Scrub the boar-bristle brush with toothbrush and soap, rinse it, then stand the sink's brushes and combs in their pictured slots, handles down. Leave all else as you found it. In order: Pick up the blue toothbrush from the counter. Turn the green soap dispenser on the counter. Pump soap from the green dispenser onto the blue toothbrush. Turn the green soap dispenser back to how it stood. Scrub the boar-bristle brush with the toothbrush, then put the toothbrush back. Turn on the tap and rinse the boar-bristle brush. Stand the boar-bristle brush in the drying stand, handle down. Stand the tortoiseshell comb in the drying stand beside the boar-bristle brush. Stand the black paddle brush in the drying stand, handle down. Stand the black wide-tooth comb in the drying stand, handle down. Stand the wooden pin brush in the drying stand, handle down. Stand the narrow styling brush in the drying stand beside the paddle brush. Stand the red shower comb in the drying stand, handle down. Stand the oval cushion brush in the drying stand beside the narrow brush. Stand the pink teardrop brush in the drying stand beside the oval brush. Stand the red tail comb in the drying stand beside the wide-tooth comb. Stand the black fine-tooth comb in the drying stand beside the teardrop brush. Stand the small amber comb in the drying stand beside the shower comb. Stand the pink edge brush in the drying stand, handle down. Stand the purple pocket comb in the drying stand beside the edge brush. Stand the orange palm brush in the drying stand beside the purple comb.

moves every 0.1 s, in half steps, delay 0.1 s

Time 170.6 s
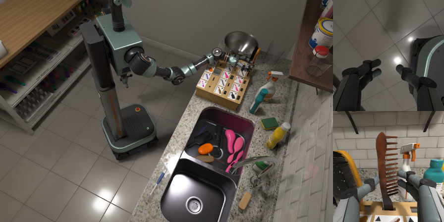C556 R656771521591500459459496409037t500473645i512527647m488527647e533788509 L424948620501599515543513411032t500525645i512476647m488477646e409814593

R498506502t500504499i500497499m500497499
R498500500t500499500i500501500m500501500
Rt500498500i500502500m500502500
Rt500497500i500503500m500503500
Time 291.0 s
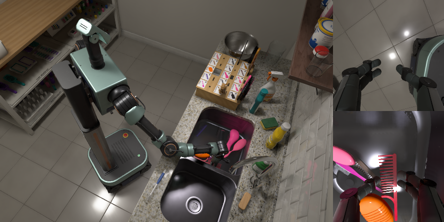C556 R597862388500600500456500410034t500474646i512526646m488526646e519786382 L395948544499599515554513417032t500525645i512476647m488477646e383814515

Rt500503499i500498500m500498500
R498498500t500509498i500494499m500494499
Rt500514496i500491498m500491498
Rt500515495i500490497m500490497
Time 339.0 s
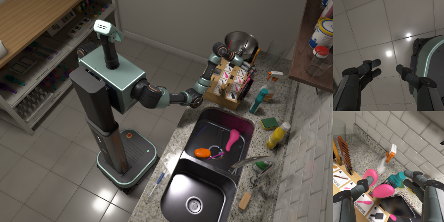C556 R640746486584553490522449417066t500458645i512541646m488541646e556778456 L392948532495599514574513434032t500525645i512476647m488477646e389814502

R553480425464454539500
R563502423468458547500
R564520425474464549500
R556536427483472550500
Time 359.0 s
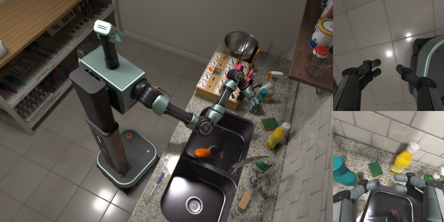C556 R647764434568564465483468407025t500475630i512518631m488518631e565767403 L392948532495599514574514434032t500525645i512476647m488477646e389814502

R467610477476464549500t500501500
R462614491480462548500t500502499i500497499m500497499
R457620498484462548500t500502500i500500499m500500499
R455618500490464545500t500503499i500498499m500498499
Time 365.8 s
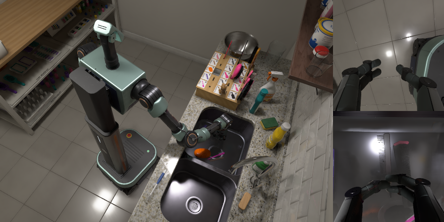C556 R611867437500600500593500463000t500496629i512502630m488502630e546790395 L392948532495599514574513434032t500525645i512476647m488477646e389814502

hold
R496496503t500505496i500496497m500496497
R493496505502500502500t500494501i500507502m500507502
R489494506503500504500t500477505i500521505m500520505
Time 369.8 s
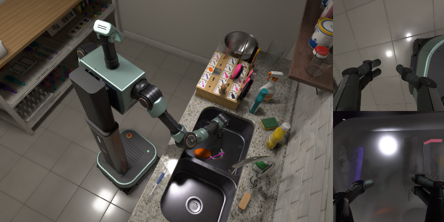C556 R599866441488599505592513463055t500463635i512536636m488536636e544790393 L392948532495599514574513434032t500525645i512476647m488477646e389814502

R473498485
R475500484i500501501
R475498486
R475498486i500499499
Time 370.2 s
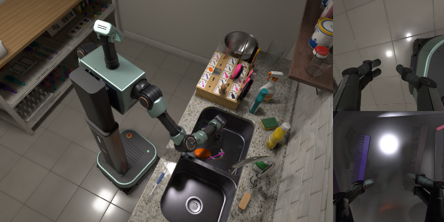C556 R594866438488599505592513463056t500463635i512537637m488536636e543787386 L392948532495599514574513434032t500525645i512476647m488477646e389814502

R475498486i500499499
R480500489
R484500491
R491500496
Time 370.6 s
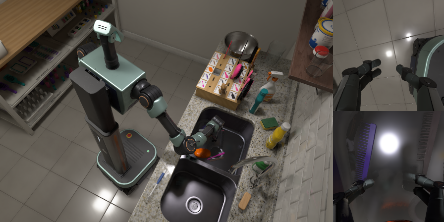C556 R589866436487599505592514463055t500463635i512536636m488536636e542784381 L392948532495599514574513434032t500525645i512476647m488477646e389814502

hold
hold
R498498500
R498496500
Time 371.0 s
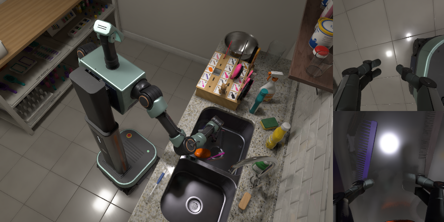C556 R589867436487599505592514463055t500463635i512536636m488536636e541783381 L392948532495599514574513434032t500525645i512476647m488477646e389814502

R498490500
R500484500500502500500
R513482506500504500500
R527484513500508500500
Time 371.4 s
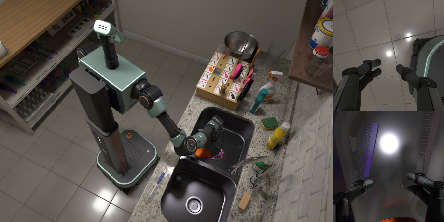C556 R589865436487599505592514463055t500463635i512536636m488536636e542782380 L392948532495599514574513434032t500525645i512476647m488477646e389814502

R536488520500510500500
R538490521500510500500
R536496520
R531500517
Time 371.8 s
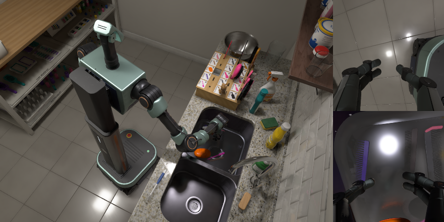C556 R595863439487599506589514457056t500463635i512536636m488536636e544785386 L392948532495599514574513434032t500525645i512476647m488477646e389814502

R529502515
R529504515
R525504512
R518506509
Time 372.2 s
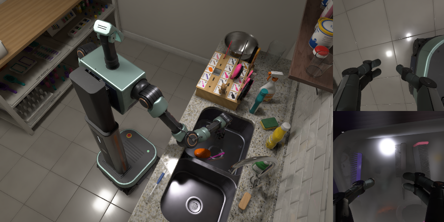C556 R603864443487599506589514457056t500463635i512536636m488536636e546789394 L392948532495599514574513434032t500525645i512476647m488477646e389814502

R509508504
R502512502
R498510500500500500500
R498508500
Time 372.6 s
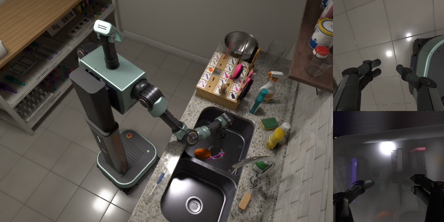C556 R605866443487599506589514457056t500463635i512536636m488536636e546791398 L392948532495599514574513434032t500525645i512476647m488477646e389814502

hold
hold
hold
hold
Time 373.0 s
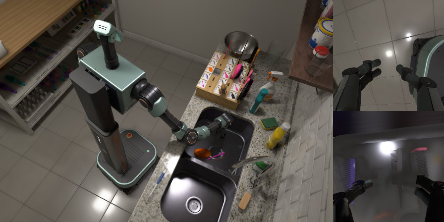C556 R605867444487599506589514457055t500463635i512536636m488536636e546791399 L392948532495599514574513434032t500525645i512476647m488477646e389814502

hold
R493500497
R487500498
R483500495
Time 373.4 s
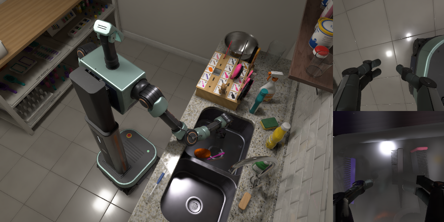C556 R604867443487599506589514457055t500463635i512536636m488536636e546791399 L392948532495599514574513434032t500525645i512476647m488477646e389814502

R479500496
R477500494
R475498494
R475498494
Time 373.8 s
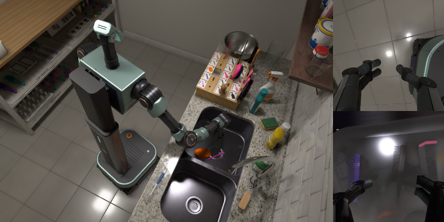C556 R601867443488599506589514457055t500463635i512536636m488536636e545791395 L392948532495599514574513434032t500525645i512476647m488477646e389814502

R475500494
R475500496m500499500
R477500496
R481498495
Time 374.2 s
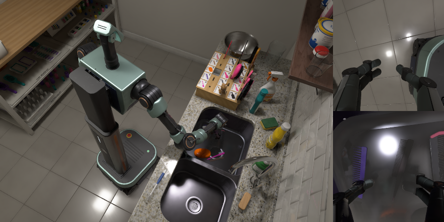C556 R596867442488599506589514457055t500463635i512536636m488536636e543790391 L392948532495599514574513434032t500525645i512476647m488477646e389814502

R485498497
hold
Rm500501500
hold
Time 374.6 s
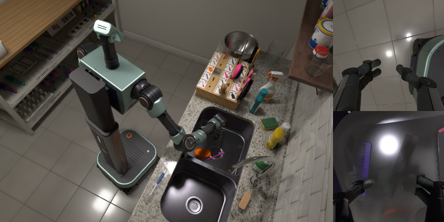C556 R593867441487599506589514457055t500463635i512536636m488535636e542789388 L392948532495599514574513434032t500525645i512476647m488477646e389814502

hold
hold
R500486498
R502472498t500502498i500496495m500496495
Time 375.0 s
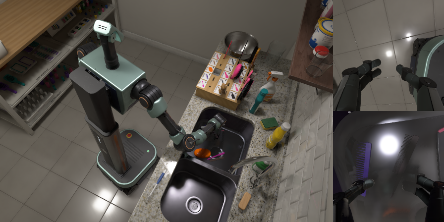C556 R593867442487599506589514457055t500463635i512536636m488536636e542789388 L392948532495599514574513434032t500525645i512476647m488477646e389814502

R509460503498508498500t500512495i500488495m500488495
R514458508495518495500t500503499i500498500m500498500
R524466518492532489500t500499499i500499498m500499498
R533476524489542486500t500505498i500495499m500495499
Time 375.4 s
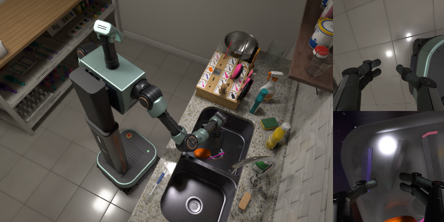C556 R596859442490599505585511449043t500469632i512530633m488530633e544786387 L392948532495599514574514434032t500525645i512476647m488477646e389814502

R529484525491542485500t500498503i500496497m500496497
R524490518494534489500t500496502i500496499m500496499
R512494508497518494500t500504498i500498500m500497500
Rt500508495i500498500m500498500
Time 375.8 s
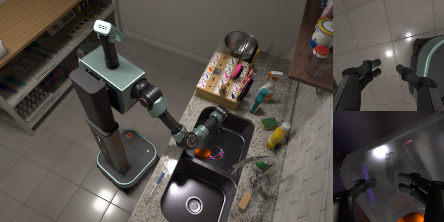C556 R602857447499600501569501428041t500467633i512526630m488526630e545788392 L392948532495599514574513434032t500525645i512476647m488477646e389814502

R498498500500500498500t500501497
Rt500501499i500499500
Rt500502499i500498499m500497499
Rt500503500i500499500m500499500
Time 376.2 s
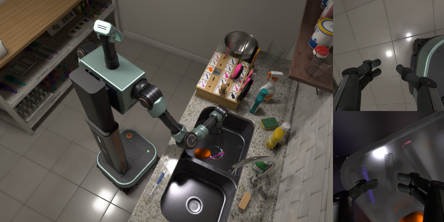C556 R602857447500600500569500427035t500472629i512524630m488524630e545789393 L392948532495599514574513434032t500525645i512476647m488477646e389814502

Rt500503499i500498499m500498499
Rt500501501i500501501m500501501
R500508498
R500524500
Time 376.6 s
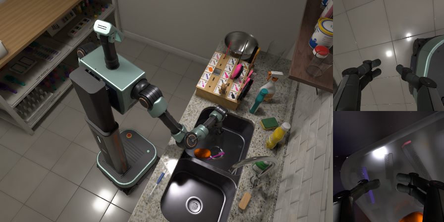C556 R602857447500600500569500427031t500475629i512523630m488523630e545789393 L392948532495599514574513434032t500525645i512476647m488477646e389814502

R498538500m500501500
R498546500
R500542498
R498530500
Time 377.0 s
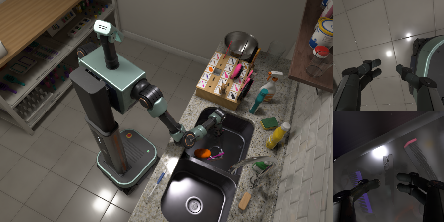C556 R602866447500600500569500427031t500475630i512524631m488524631e543793396 L392948532495599514574513434032t500525645i512476647m488477646e389814502

R498512500
R498502500
hold
hold
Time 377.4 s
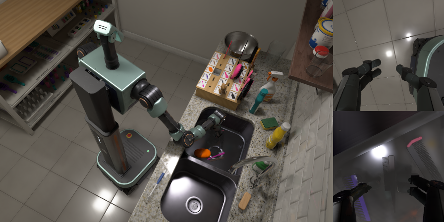C556 R602868447500600500569500427032t500475630i512524631m488524631e542795398 L392948532495599514574513434032t500525645i512476647m488477646e389814502

hold
R500500498
Rt500505500i500495500m500495500
hold
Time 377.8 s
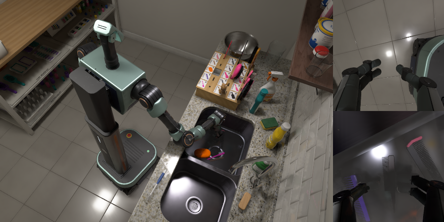C556 R603869447500600500569500427031t500475630i512524631m488524631e541795398 L392948532495599514574513434032t500525645i512476647m488477646e389814502

R498500500i500495500m500495500
Rt500503500i500495500m500495500
Ri500495500m500495500
Rt500503500i500495500m500495500
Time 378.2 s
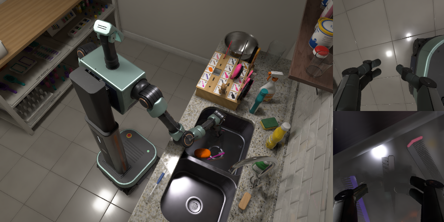C556 R602869447500600500569500427021t500480630i512518631m488518631e541795398 L392948532495599514574513434032t500525645i512476647m488477646e389814502

Rt500503500i500495500m500495500
Rt500504500i500495500m500495500
Rt500502498i500497499m500498499
R498502498t500506496i500494497m500495497
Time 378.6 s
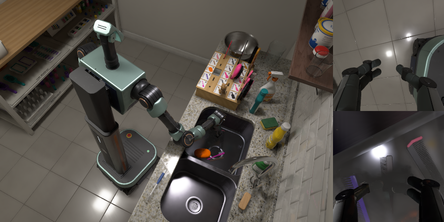C556 R603869447500600500569500427016t500481631i512514632m488514632e541795398 L392948532495599514574513434032t500525645i512476647m488477646e389814502

Rt500510494i500492495m500492495
Ri500492496m500492496
hold
hold
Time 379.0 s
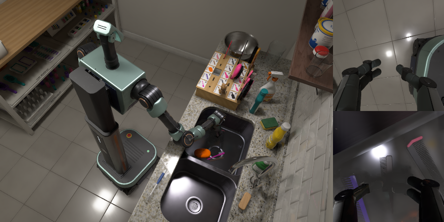C556 R602869447500600500569500427015t500481630i512514631m488514631e541795398 L392948532495599514574513434032t500525645i512476647m488477646e389814502

R498502500
hold
hold
hold
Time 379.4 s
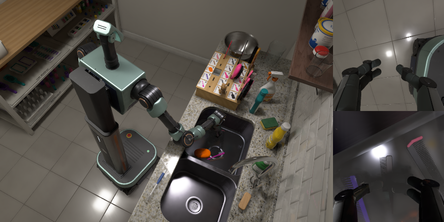C556 R602869447500600500569500427015t500481630i512514631m488514631e541795398 L392948532495599514574513434032t500525645i512476647m488477646e389814502

hold
hold
hold
hold
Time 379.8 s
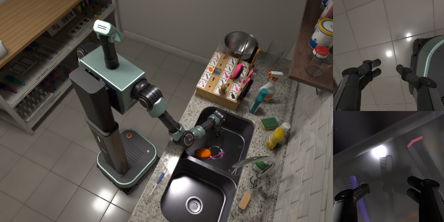C556 R602869447500600500569500427015t500481630i512514631m488514631e541795398 L392948532495599514574513434032t500525645i512476647m488477646e389814502

hold
hold
R498494500
R498484498
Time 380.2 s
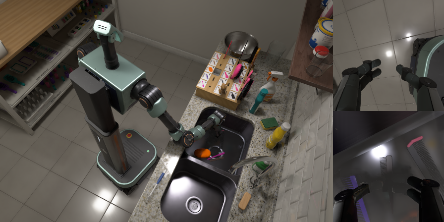C556 R602869447500600500569500427015t500481630i512514631m488514631e541795398 L392948532495599514574513434032t500525645i512476647m488477646e389814502

R500462498
R500436498498500498500
R507406495493508493500
R516386489490518488500
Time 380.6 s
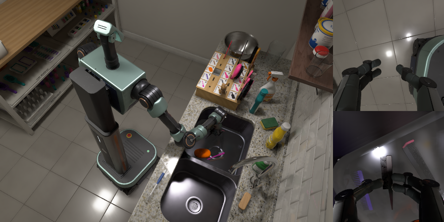C556 R603860447501600499569499427015t500481631i512514631m488514631e543792395 L392948532495599514574513434032t500525645i512476647m488477646e389814502

R520372488487524482500
R518368489486524478500
R519364492487524474500
R519364494489524472500
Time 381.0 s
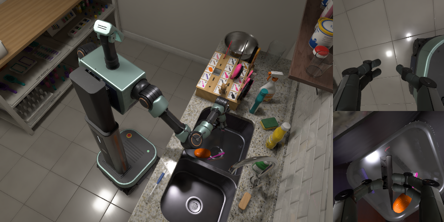C556 R607834444514598488555483418015t500481631i512514631m488514631e550780388 L392948532495599514574514434032t500525645i512476647m488477646e389814502

R520366498492524469500
R521364502496524466500
R521366506499522464500
R522364508503520461500
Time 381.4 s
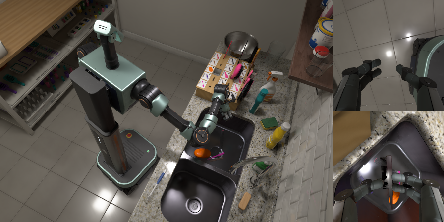C556 R612807444533592480535469412015t500481631i512514631m488514631e557767386 L392948532495599514574514434032t500525645i512476647m488477646e389814502

R524366510507518460500
R525368512511516459500
R525368514514514457500
R525372516518510456500
